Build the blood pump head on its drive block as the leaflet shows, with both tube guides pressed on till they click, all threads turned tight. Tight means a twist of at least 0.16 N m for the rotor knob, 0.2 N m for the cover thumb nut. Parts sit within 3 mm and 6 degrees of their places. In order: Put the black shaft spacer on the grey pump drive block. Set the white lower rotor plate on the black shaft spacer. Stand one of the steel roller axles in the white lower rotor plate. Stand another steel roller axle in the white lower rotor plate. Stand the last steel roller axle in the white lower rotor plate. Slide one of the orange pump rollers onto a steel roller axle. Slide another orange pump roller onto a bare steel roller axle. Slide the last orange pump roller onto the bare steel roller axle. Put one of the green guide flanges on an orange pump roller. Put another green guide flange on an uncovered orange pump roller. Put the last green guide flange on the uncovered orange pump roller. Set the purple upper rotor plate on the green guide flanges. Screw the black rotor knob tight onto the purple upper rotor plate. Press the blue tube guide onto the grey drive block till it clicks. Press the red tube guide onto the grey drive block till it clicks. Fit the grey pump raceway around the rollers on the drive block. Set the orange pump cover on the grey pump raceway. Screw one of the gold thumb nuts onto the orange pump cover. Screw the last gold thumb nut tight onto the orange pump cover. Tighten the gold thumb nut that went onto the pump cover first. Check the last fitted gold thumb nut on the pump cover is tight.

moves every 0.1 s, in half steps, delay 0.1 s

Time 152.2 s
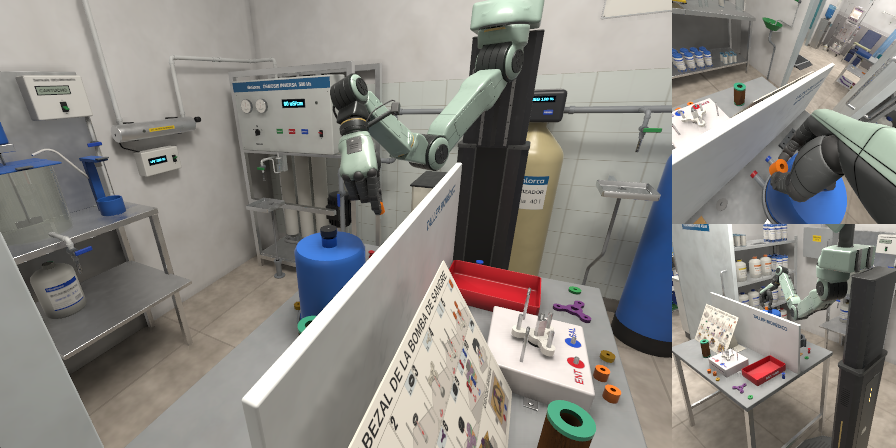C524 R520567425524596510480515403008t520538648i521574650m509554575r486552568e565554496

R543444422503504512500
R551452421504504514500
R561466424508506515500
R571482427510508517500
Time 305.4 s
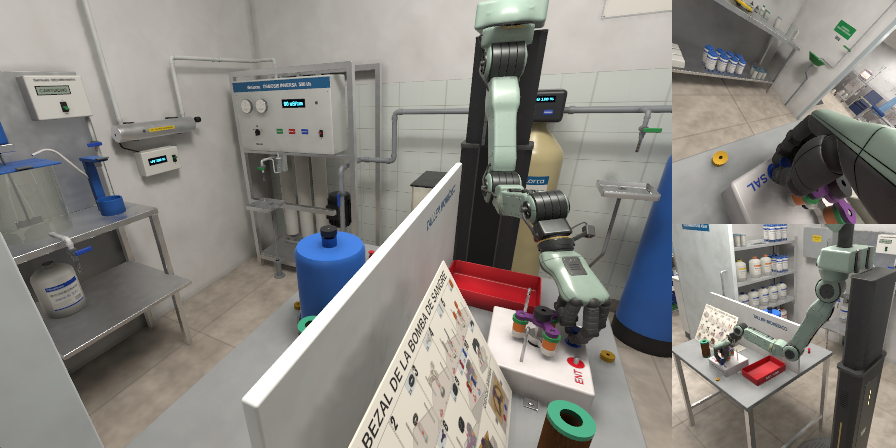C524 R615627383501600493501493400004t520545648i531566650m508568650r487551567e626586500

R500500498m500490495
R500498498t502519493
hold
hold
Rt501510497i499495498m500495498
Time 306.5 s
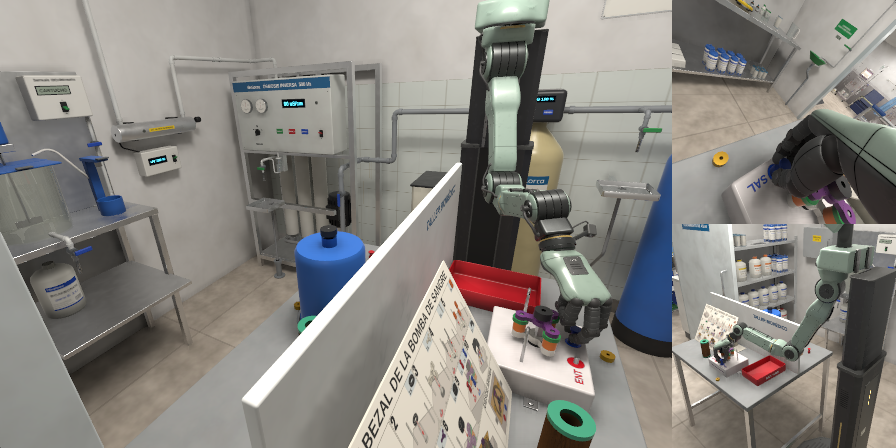C524 R616627383501600494501494400008t520542648i531568650m507570650r487551567e626586500

Rt500491500i500512500m500508500r500498506
Rt500491500i499511500m501507500r500497508
Rt500495500i499506500r500497508
Rr500499506
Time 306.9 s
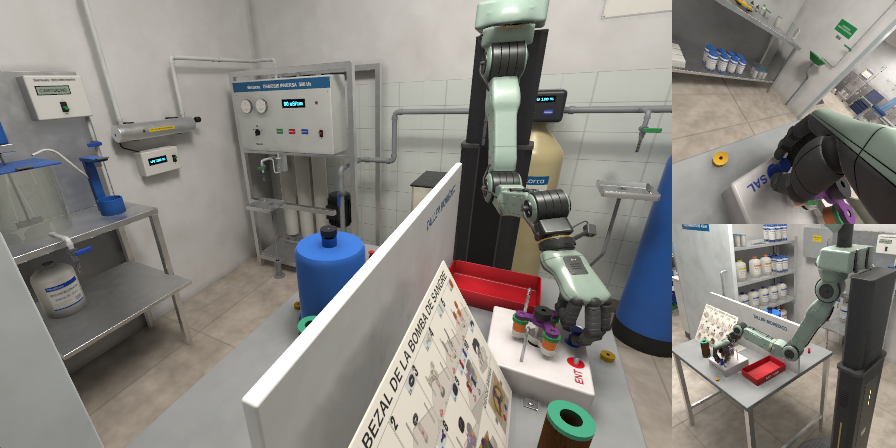C524 R615627383501600494501494400024t519534648i531578650m508577650r487549572e626586500

R500500500r500500504
Rr500501503
Rr500500502
hold
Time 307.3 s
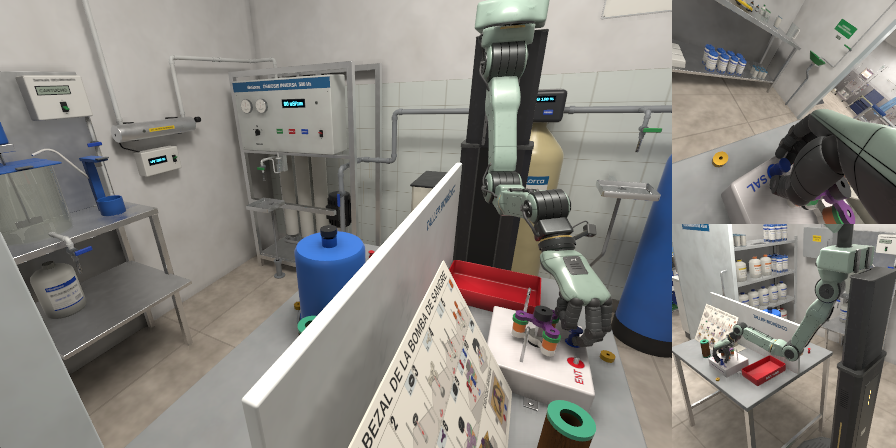C524 R615627383501600494501494400027t519533648i531579650m508579650r487549579e626586500

hold
R500478500t500498500i500503500m500503499
R496454498
R481438494506500501500m500503500
R461432491512500503500
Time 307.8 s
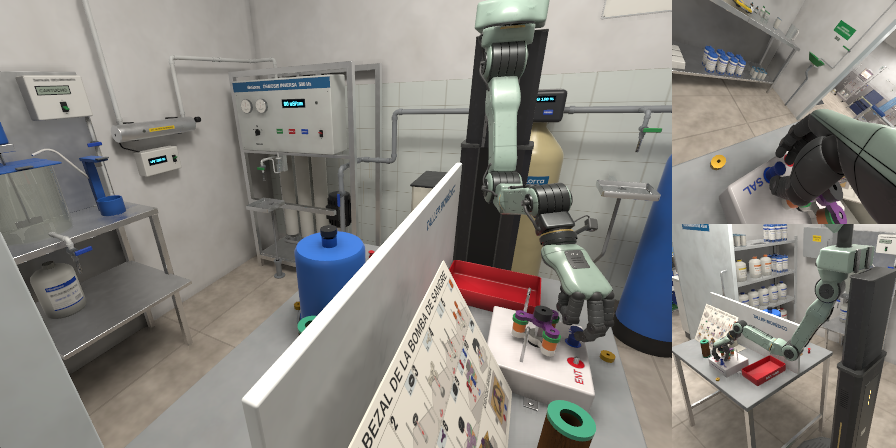C524 R615622383501600494501494400031t519532648i531581650m508581649r487548580e626586499

R440426489519500504500
R426428490523500503500
R421426495520500502500
R422422501520500500500
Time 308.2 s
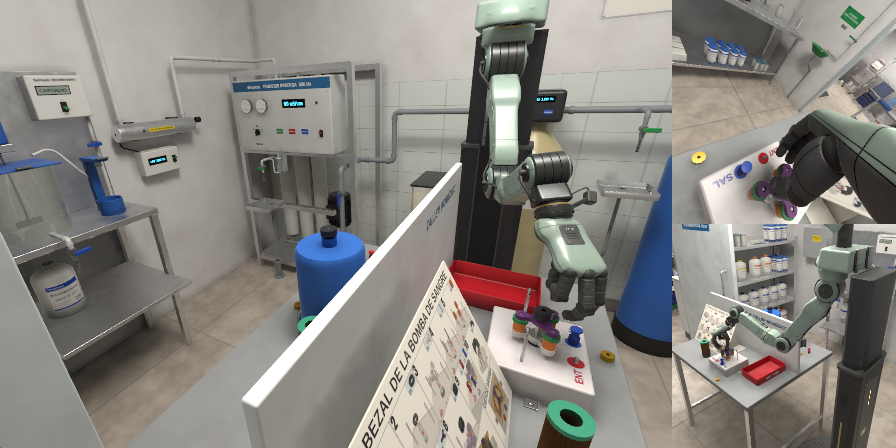C524 R603606382498600506501506400032t519531648i531582650m508582650r487548580e619577486

R424422507518500498500
R427422511516500496500
R427424515513500494500
R425422517509500493500
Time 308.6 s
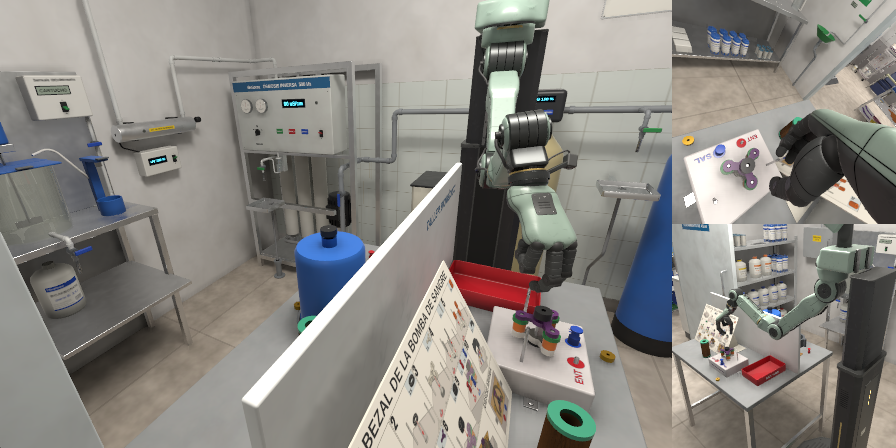C524 R586589383500598520502520402032t519531648i531582650m508582650r487548580e608564474

R424424523505498489500
R422426525501498488500
R421430529496498484500
R418434536492498483500
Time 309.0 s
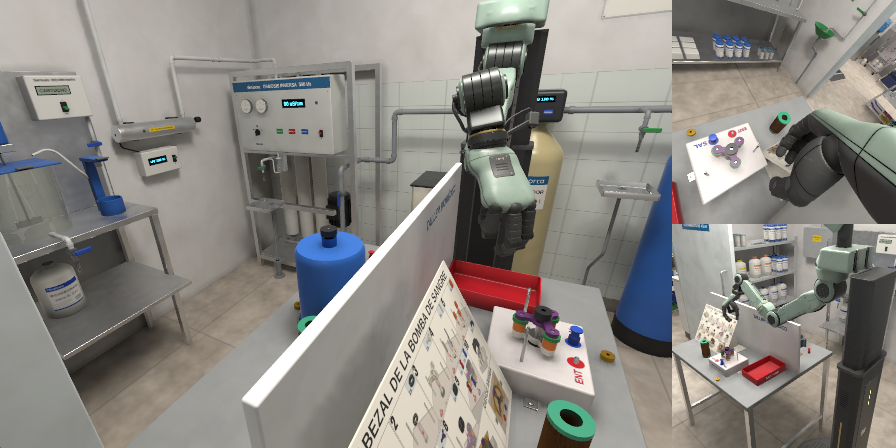C524 R569572388507597524504523403032t519531648i531582650m508582650r487548580e594552470

R414442542486500484500
R415450550482500482500
R417462562482502482500
R420474570482504484500
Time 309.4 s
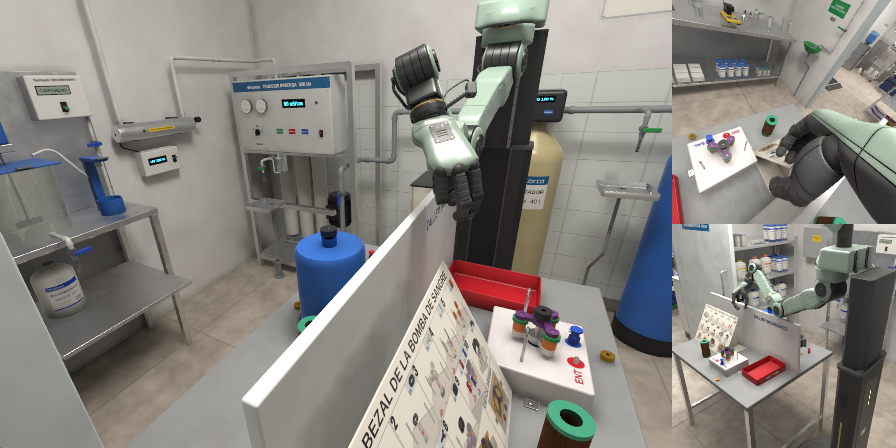C524 R551559397520597514508513401032t519531648i531582650m508582650r487548580e578545476

R425492579482506486500
R434508586483506490500
R444522591485506492500
R455532594489508493500
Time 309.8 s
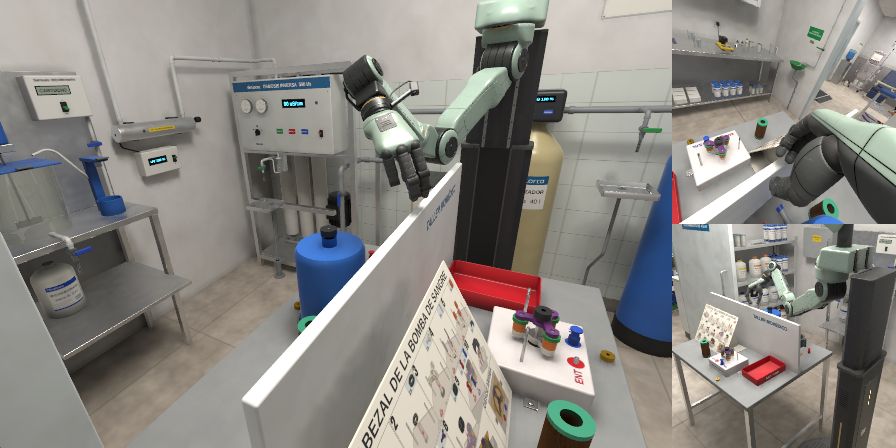C524 R535556414530595499505498400032t519531648i531582650m508582650r487548580e568549490

R465544593492510497500
R474552592494508501500
R484558588496508502500
R490564586498510502500
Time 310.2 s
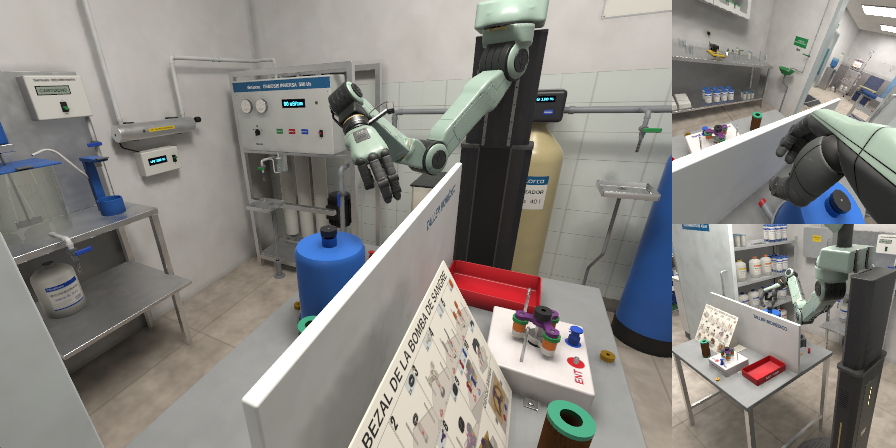C524 R526565435532594489498489401032t519531648i531582650m508582650r487548580e567561506

R494568585502510504500
R498570583505510505500
R501572578505510507500
R501574576505510507500
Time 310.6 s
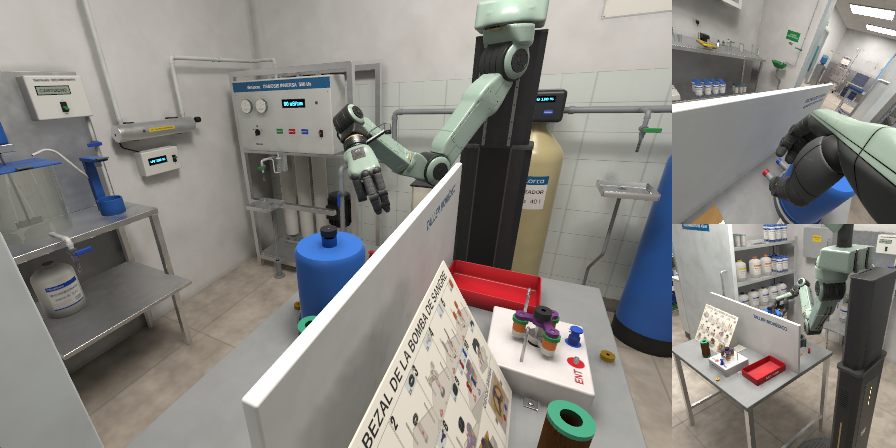C524 R524580454527595487490489401032t519531648i531582650m508582650r487548580e575574520

R499574577505512509500
R499574577505512509500
R497576577507512509500
R497576575507514511500
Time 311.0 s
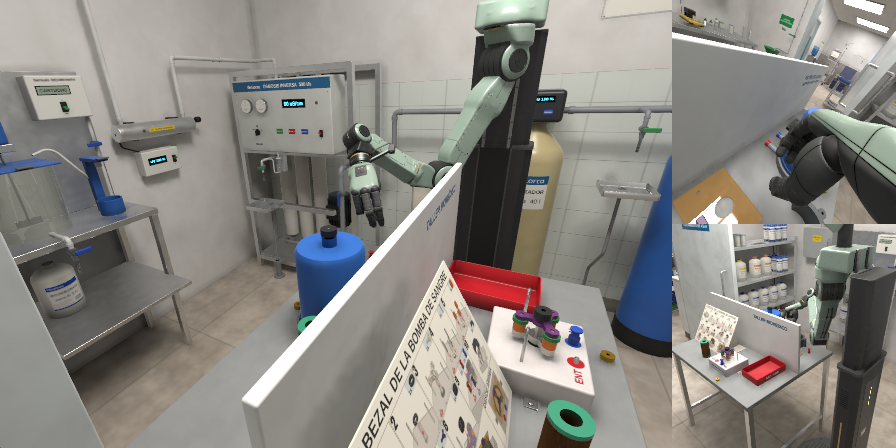C524 R524597471520597487482491402032t519531648i531582650m508582650r487548580e587584530

R497574575508514513500
R499572575510514513500
R501574576511514511500
R503572576511512511500
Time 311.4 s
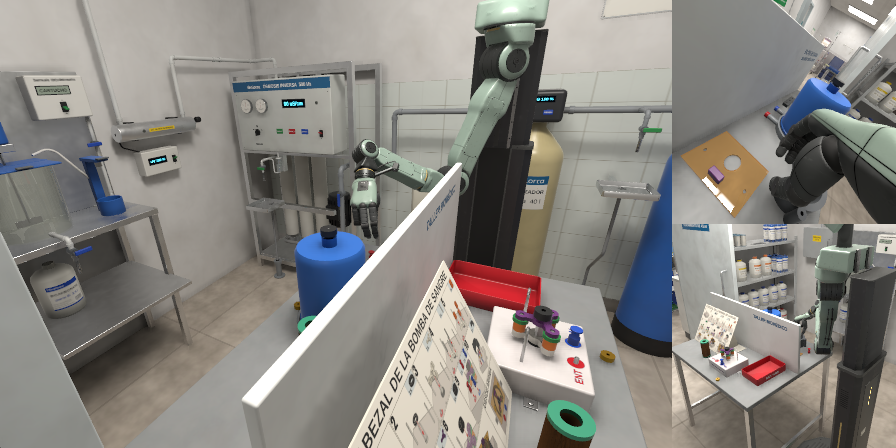C524 R523614488510599491472494404032t519531648i531582650m508582650r487548580e600590538

R506568568511510511500
R509562557509508509500
R507552539507506505500
R504540520504502504500
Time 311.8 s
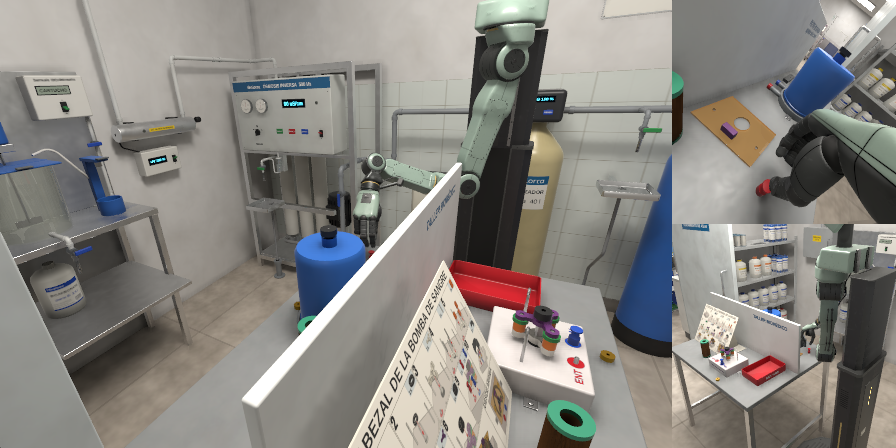C524 R523629504502600497464498407032t519531648i531582650m508582650r487548580e611594542

R501524506
R500508502
hold
hold
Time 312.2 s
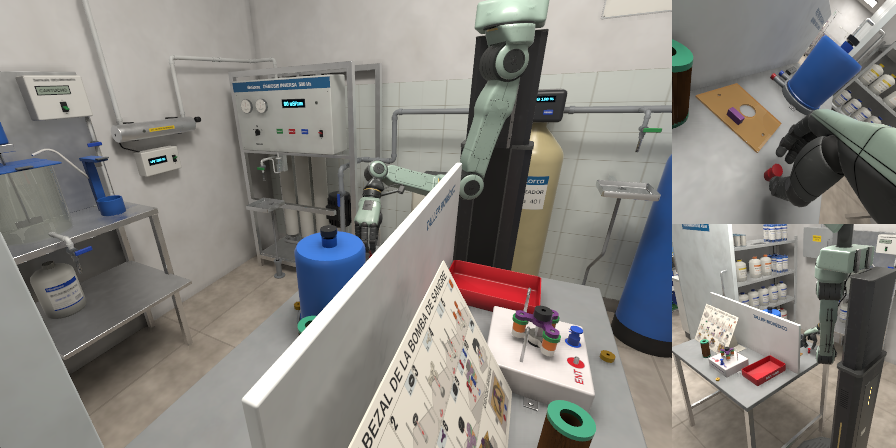C524 R524635507500600499463499407032t519531648i531582650m508582650r487548580e614595543

hold
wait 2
R498498498
hold
hold
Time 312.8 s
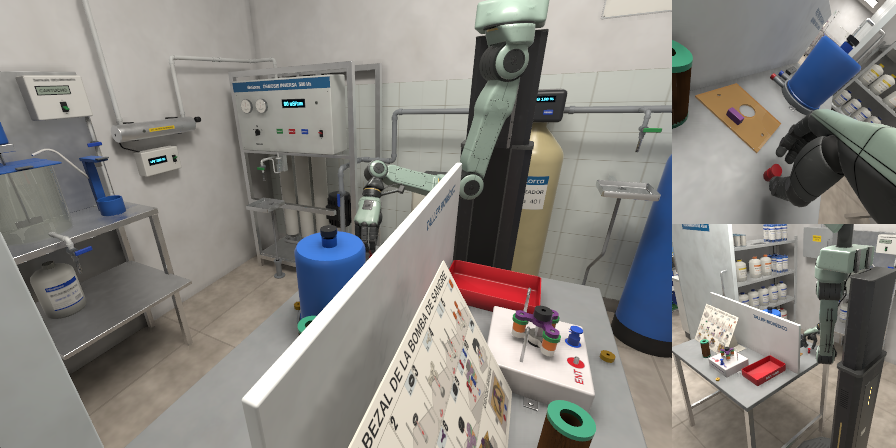C524 R524634507500600499463500407032t519531648i531582650m508582650r487548580e614595543

hold
R500510500
R500522500
R500524498502502500500
R500524498
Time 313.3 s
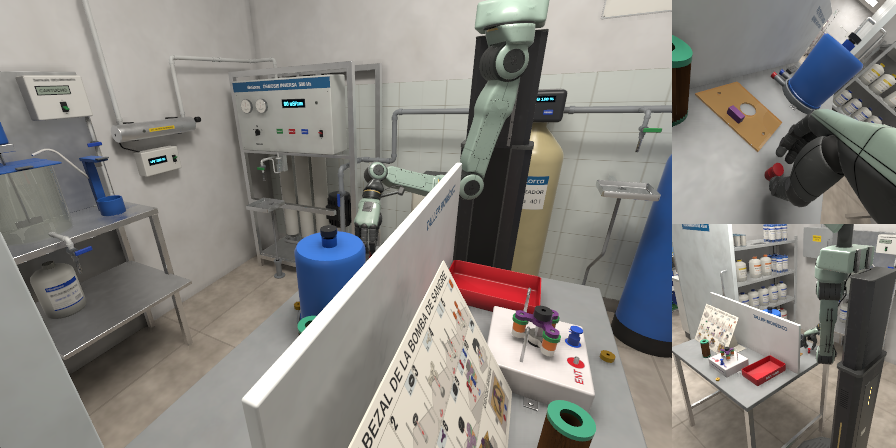C524 R524637507500600499463500407032t519531648i531582650m508582650r487548580e614595543

R498524500500500502500
R498520500
R500512500
hold
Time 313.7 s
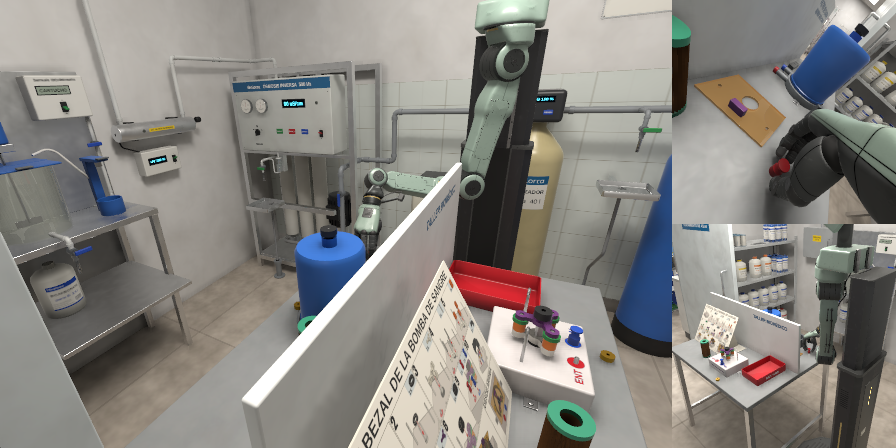C524 R523642507500600500463500407032t519531648i531582650m508582650r487548580e615595543

hold
hold
Rt500503500i500497500m500497500
Rt500504500i500496500m500495500
Rt500504500i500496500m500495500
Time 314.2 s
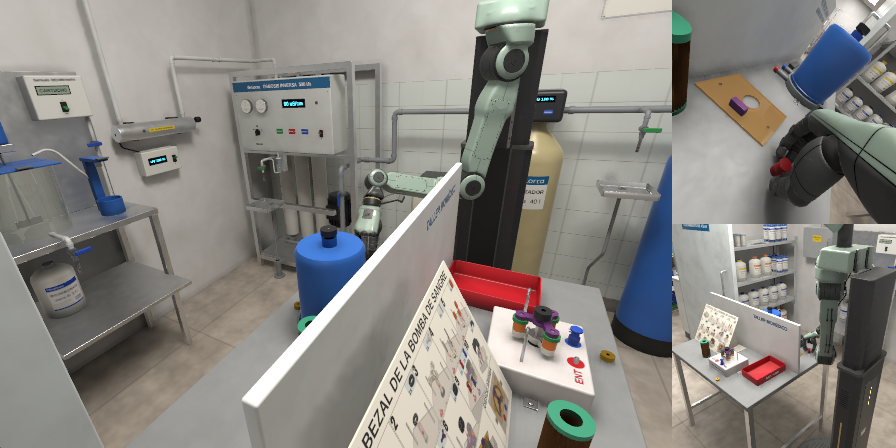C524 R523642507500600500463500407031t519531648i531581650m508582650r487548580e615595543

Rt500503500i500495500m500495500
Rt500503500i500495500m500495500
Rt500503500i500495500m500495500
Rt500503500i500495500m500495500
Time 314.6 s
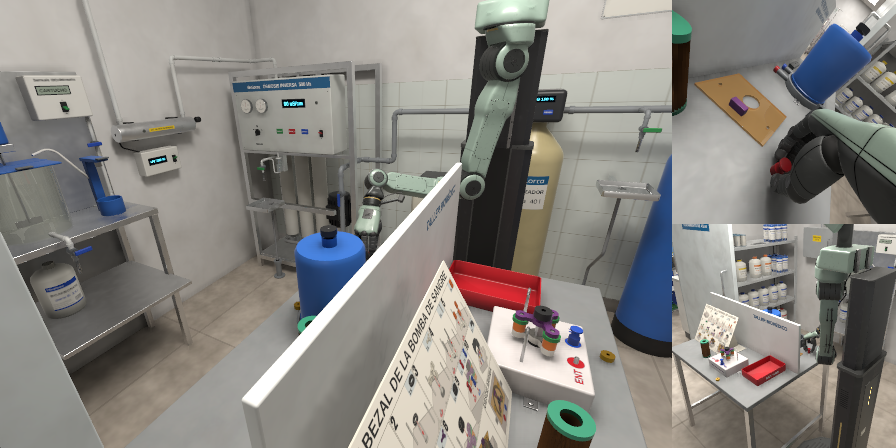C524 R523642507500600500463500407020t520536648i531575650m508575650r487548580e615595543

Rt500503500i500495500m500495500
Rt500503500i500495500m500495500
Rt500503500i500495500m500495500
Rt500499500i500495500m500499500
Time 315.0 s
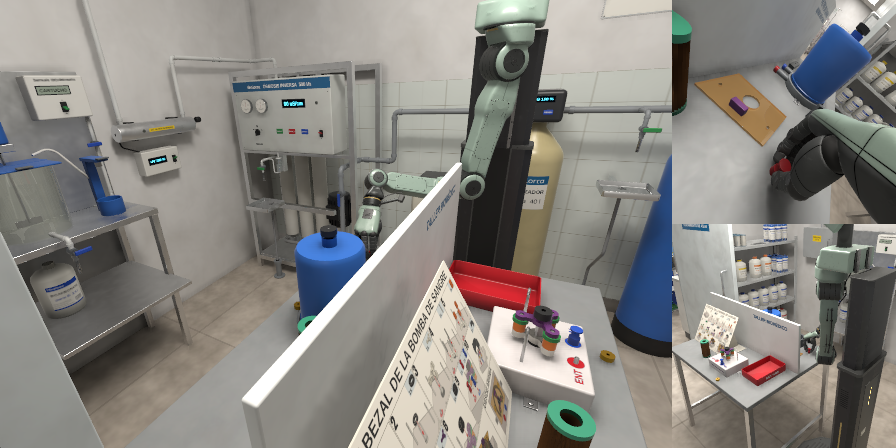C524 R523642507500600500463500407011t520539648i531569650m508569650r487548580e615595543

Rt500504499i500498499m500498499r500500499
Rt501507498m499498498r500501497
Ri499500499r500500496
Rt501507498i499497499m500497499r500500496
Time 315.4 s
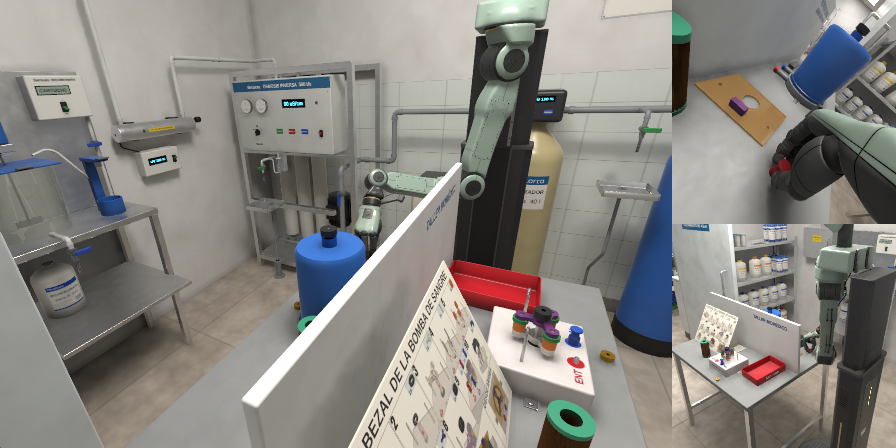C524 R523642507500600500463500407009t520539648i531567650m508567650r487548579e615595543

Rt500506499r500500497
Rr500501497
Rt500506499m500496499
Rt500508498i499496499r500501498
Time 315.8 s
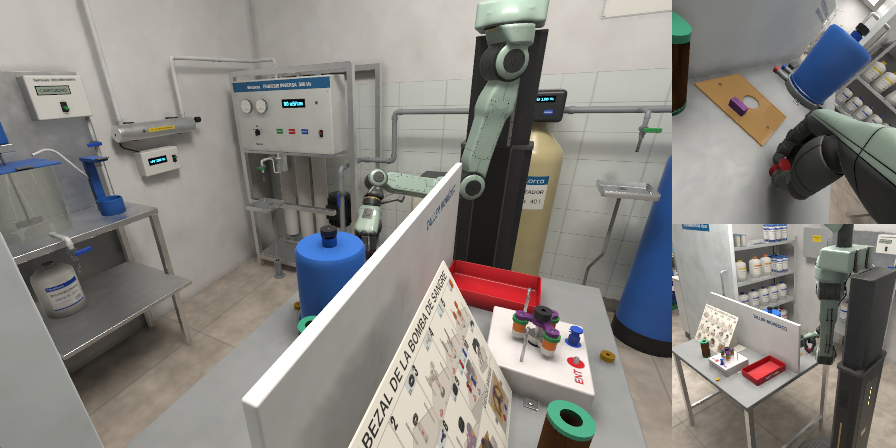C524 R523642507499600500463500407008t520540648i531567650m508567650r487549574e615595543

R500494500t500509498i499495499m499495498r500501498
R500480498t500510497r500501498
R495462489500500498500t501511497i499494498m499493497r500501498
R487448475498498496500t501512496i499493497m500493497r500501498
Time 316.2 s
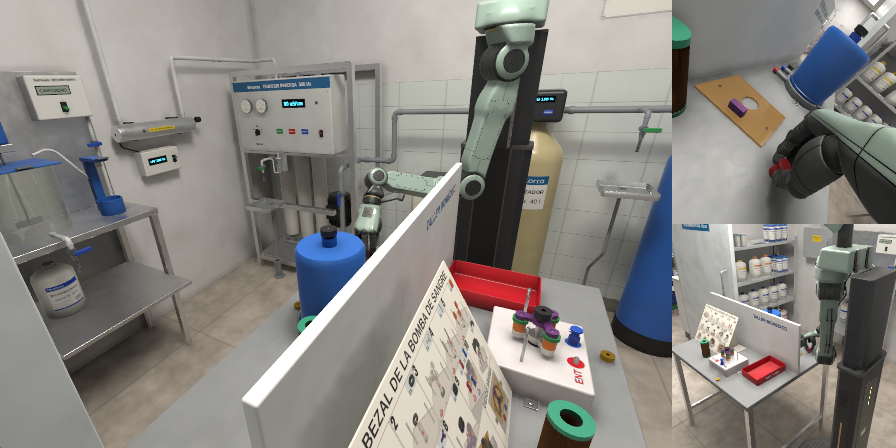C524 R523640506500600500463500407007t519541648i531567650m508567650r487550571e615595543

R479440458495498493500
R475436441493498489500t501513497r500501498
R474432431493498489500
R475430426495498489500
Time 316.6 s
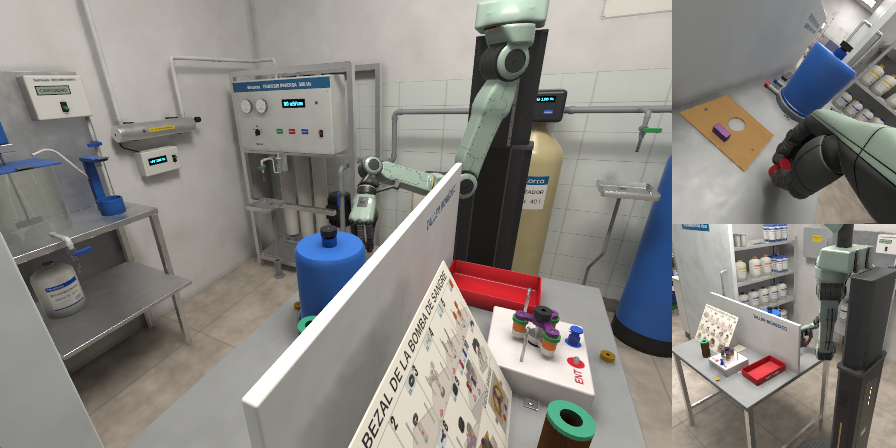C524 R519627497505600497464499407006t520542648i531566650m508566650r487551569e605592540

R477430426495498489500
R481430426497498488500
R485430423497496490500
R485432421497496490500
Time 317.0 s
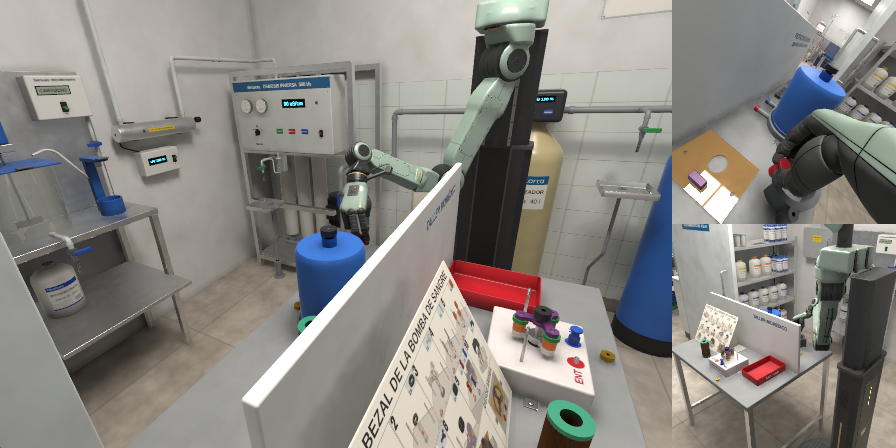C524 R515612480514599494465499406006t520542649i531566650m508567651r487552568e591586533

R487432421499498490500
R489432421501496492500
R491434421503496494500
R492434418503496494500
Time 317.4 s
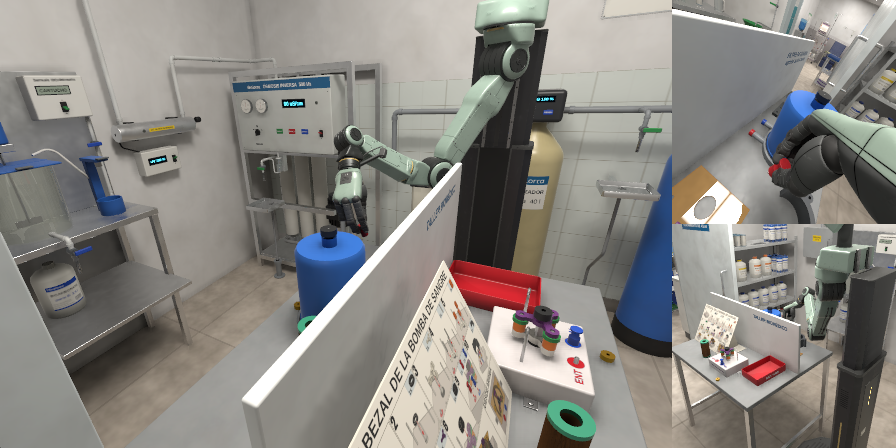C524 R512596463521598495468502405006t520542649i531566650m508567651r487552568e578577523

R494436416505496495500t501512496i498494498m499492496r500500499
R498436416506496497500
R504436415506498499500
R508438414506498501500
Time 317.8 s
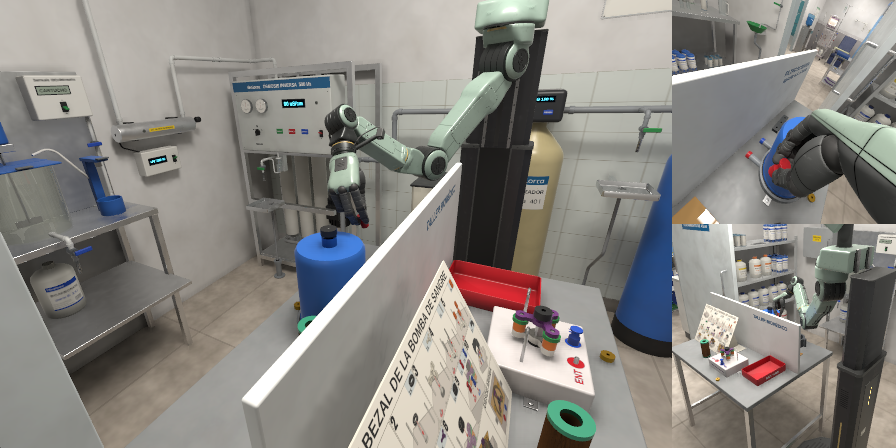C524 R511582444526597500472507404006t520542649i531567650m508567651r487552568e568564510

R516438416507496505500
R524438417507496507500
R531440418505496507500
R539444419503496510500
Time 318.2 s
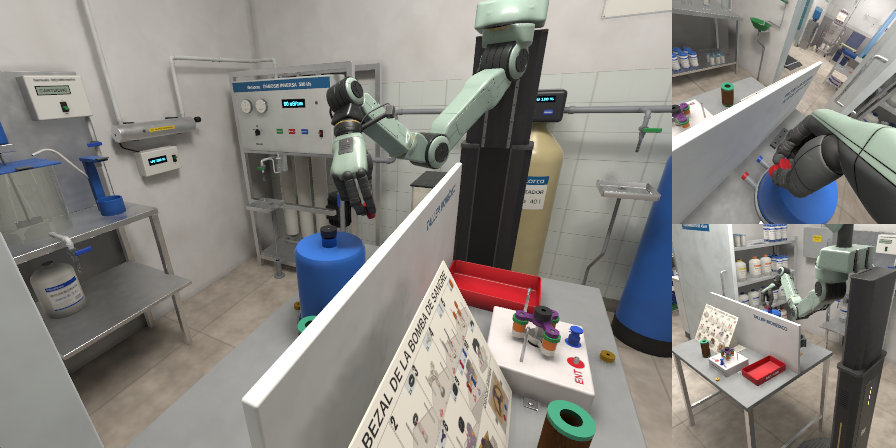C524 R514568425523597506474512404006t520542649i531567650m508567651r487552567e565552495

R547448422503498512500
R555452423501498512500
R562462424501496512500
R570474425501496512500
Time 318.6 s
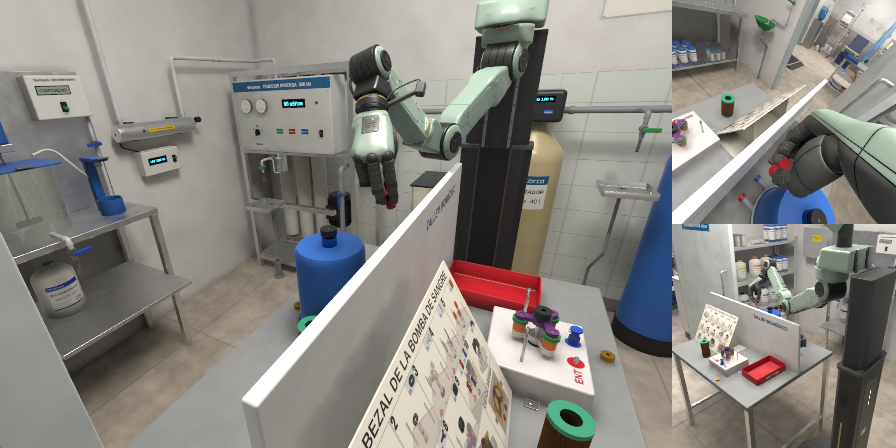C524 R524556408515598510475513404006t520542649i531567650m508567651r487552567e570544482

R576492429499496512500
R579512432501494510500
R578532441501494508500
R577546449501494506500
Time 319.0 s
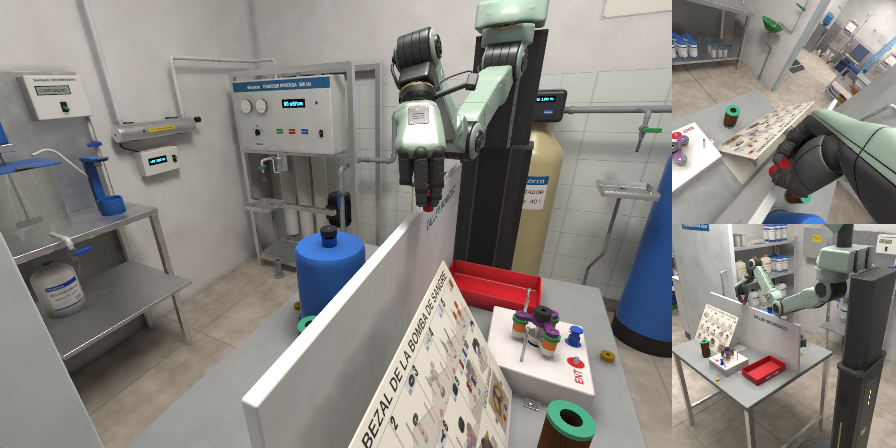C524 R540554392506599511478513403005t520542649i531567650m508567651r487552567e581543472

R573560455501494506500
R570566460500494504500
R570570466500492504500
R569572470498492502500
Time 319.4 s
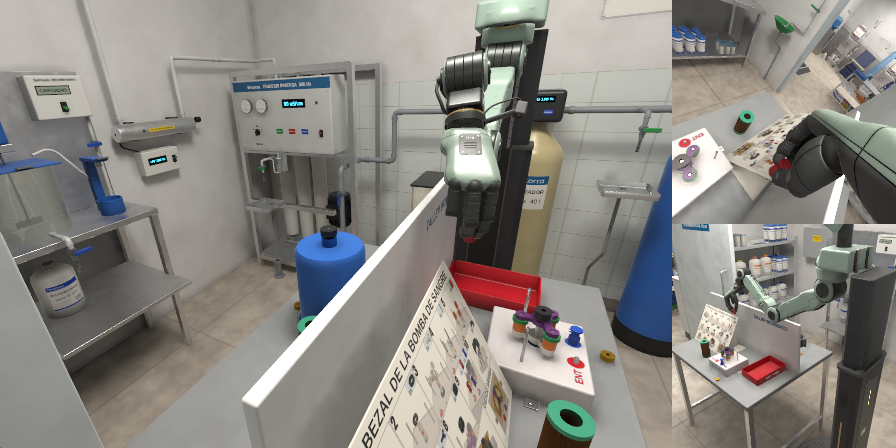C524 R557567381501599513482513403005t520542649i531567650m508567651r487552567e593550469

R569574472496492502500
R569572474494492503500
R570572478492492501500
R570574482492492501500
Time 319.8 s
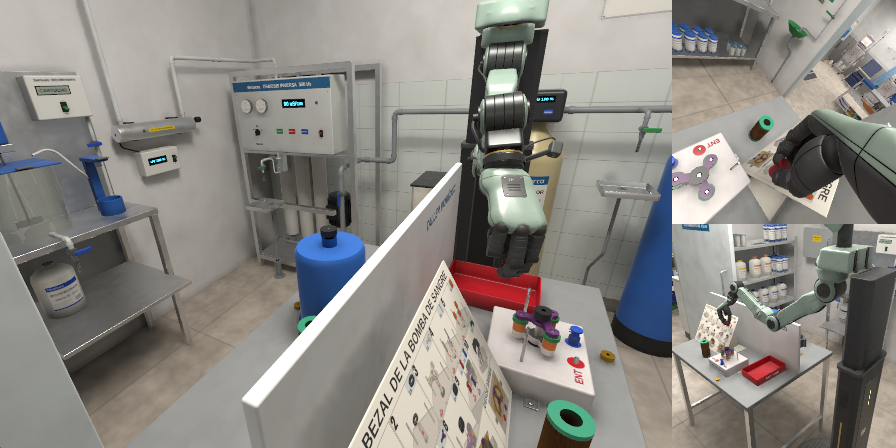C524 R572583374498599511488511401005t520542649i531567650m508567650r487552567e603558471

R573574483492492501500
R575572485492492499500
R573572489490490499500
R572572494490490499500
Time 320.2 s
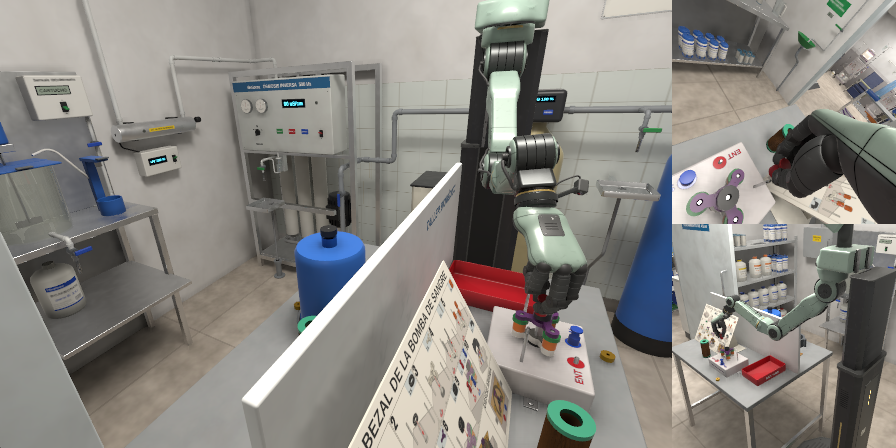C524 R589600370498600505494505400005t520542649i531567650m508567650r487552567e612567476

R568570496490492497500
R560564499492494497500
R545558503494496499500
R524548501
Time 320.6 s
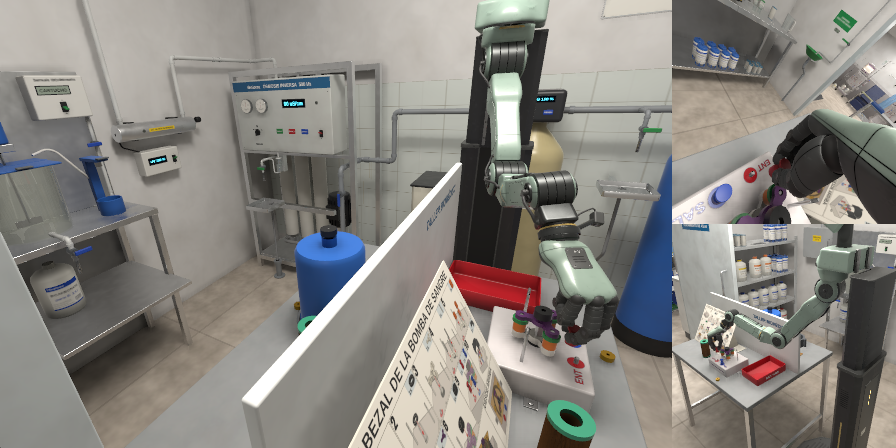C524 R604615369499600498500498400005t520542649i531567650m508567650r487552567e620574482

R508532501
R502514500
hold
Rt500511496m500491495
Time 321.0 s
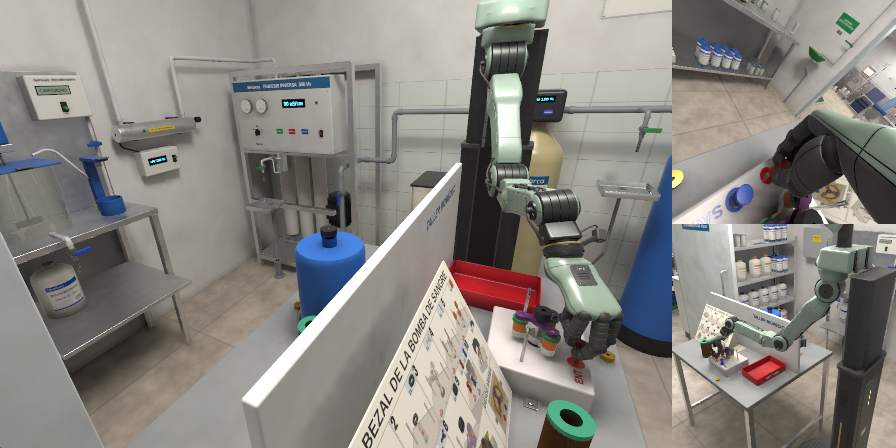C524 R607623369499600497501497400005t520542649i531567650m508567650r487552567e621576484

hold
R502498504496500502500
R507498507491498507500
R507500507491498507500
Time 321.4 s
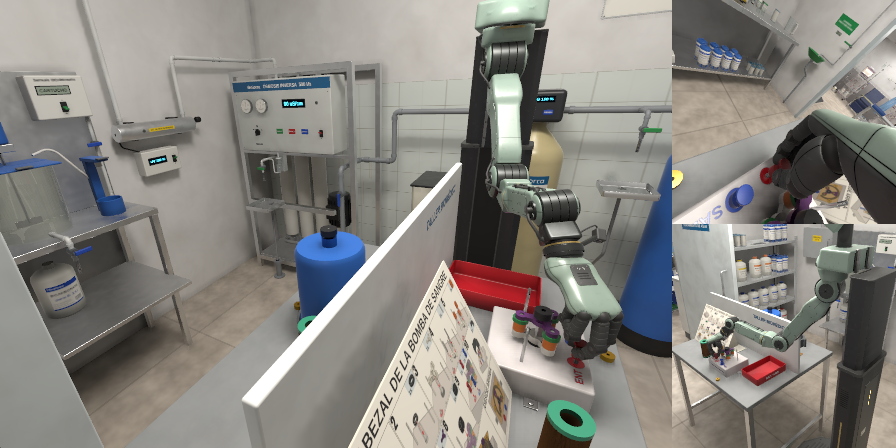C524 R607623369498600496501496400006t519542648i531566650m508566650r487552567e622577485

R504502504494500503500
R500504500
R498508500
R500508500
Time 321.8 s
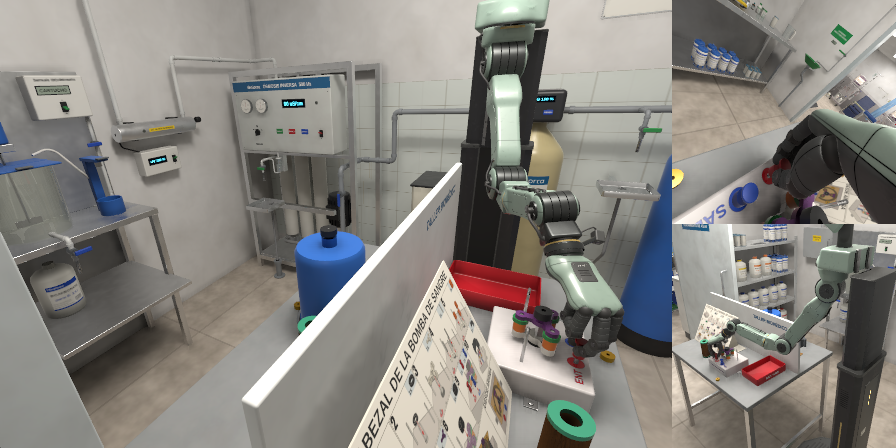C524 R608623370495599491502491400006t519542648i531566650m508566650r487552567e623580489

R500508500
R500510500
R500512500t500510497i499495499m499493496
R500510500t500508498i499496499m500494497
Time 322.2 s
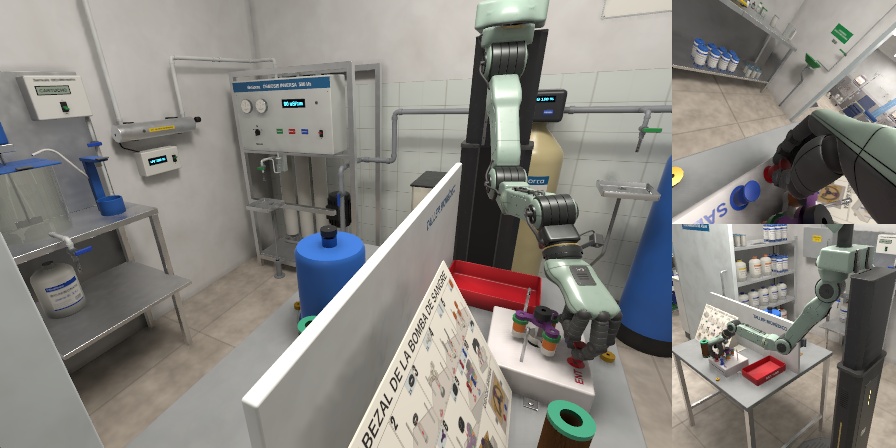C524 R608625370495599491502491400006t519542648i531566650m508566650r487552567e623580489

R500506500
R500502500
hold
hold
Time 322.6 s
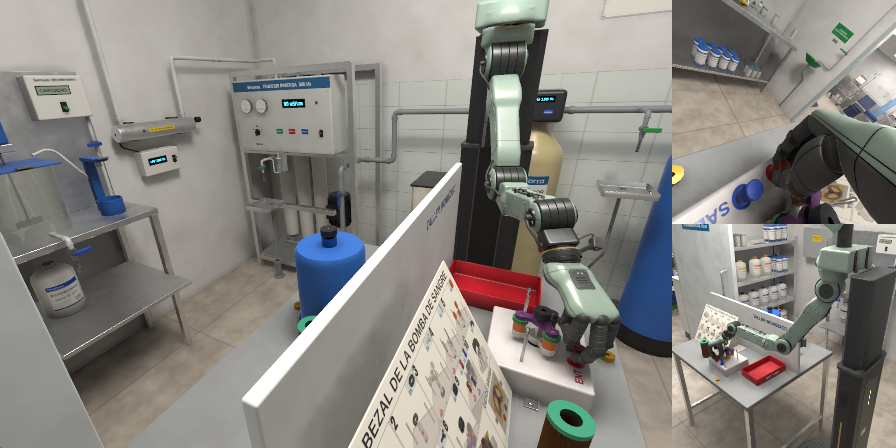C524 R608627370495599491502491400006t519541648i531566650m509566650r487552567e623580489

R502504500t501514496i499494498m499491495r500500501
R500506500t502520493i498492497m499488494
R500510502t502522492i498491496m499488493
R500514502t503524491i498489496m499486493
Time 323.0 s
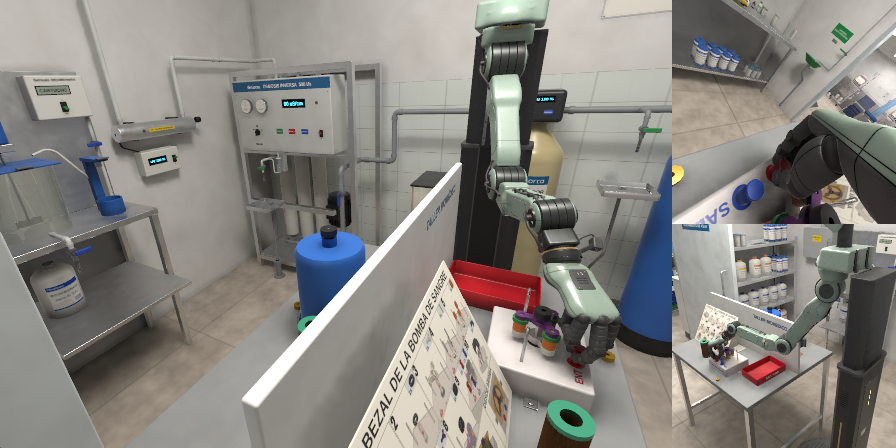C524 R608627370495599491502491400005t519542648i531566650m508566650r487552568e623580489

R502518502t503526490i497488495m498485491r500500499
R502522502t503527489i497487495m498484491
R502524500
R500526500
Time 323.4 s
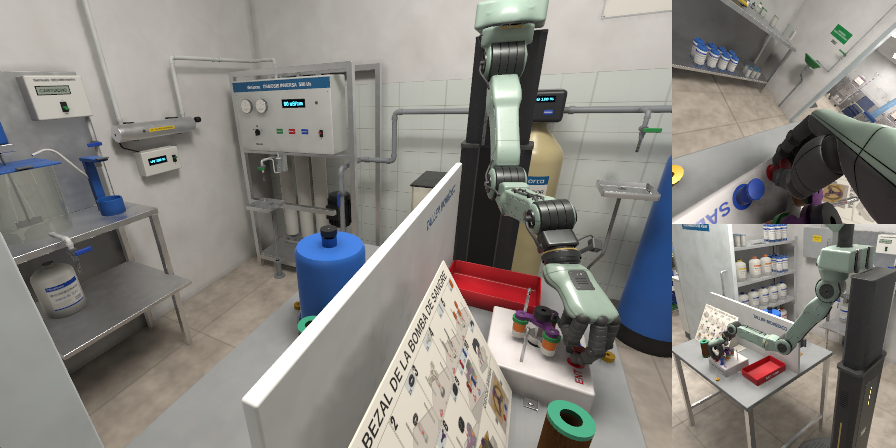C524 R608627370495599490502490401004t518543648i530565650m508566650r487552567e623580489

Rm499486493
R502528502
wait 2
R502522502t503525490i497489495m498487493
R502518502t503524492i497489496m498488494
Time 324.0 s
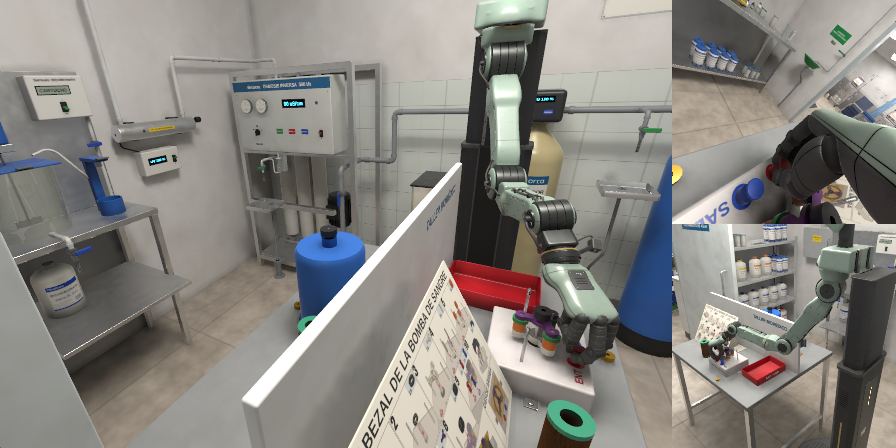C524 R608627370494599489502490401004t519543648i531565650m509566650r487552567e623580489

R502512500t503522492i497490496
R502508500
R500504500t503521493i498491496m499489495
R500498500502500500500
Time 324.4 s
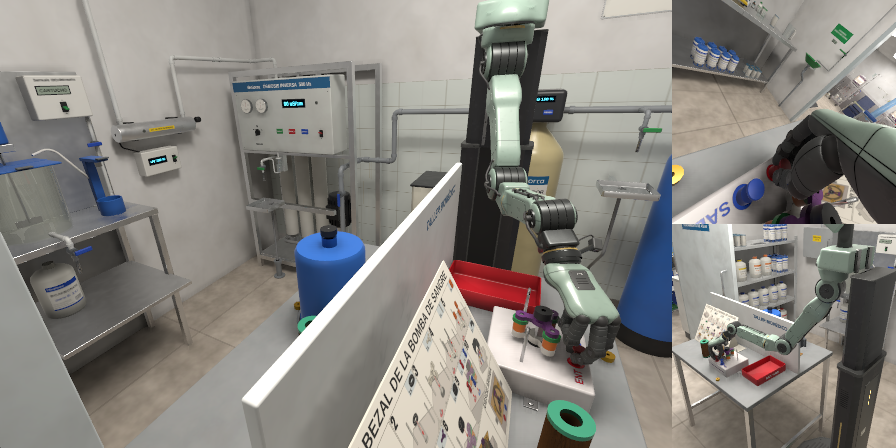C524 R608627370495599490502491400004t518542648i531565650m508566650r487552567e623580489

R500496500t503520493
R500494500
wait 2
Rt501510497i499496498m500494497
Rt500501500i500499500m500501500
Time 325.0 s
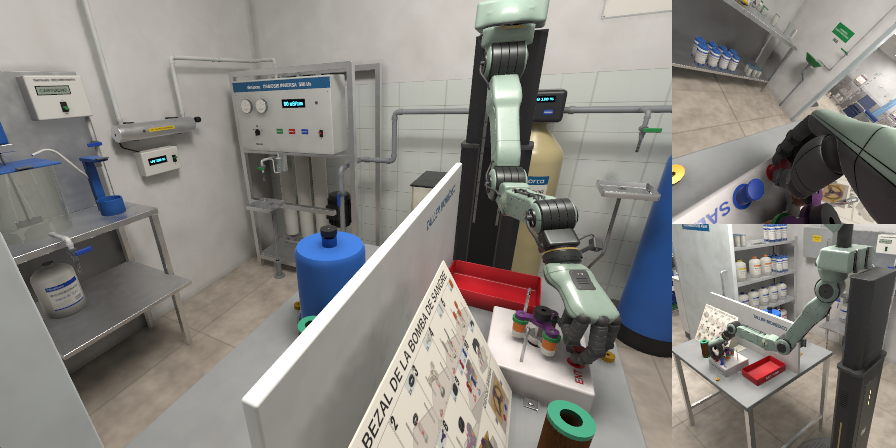C524 R608627370495599491502491400004t519543648i531565649m508567651r487552567e623580489

Rt500499500i500501500
R500494500m500501500
Rt500500499i500501499m500501500
Rt500500499m500502500
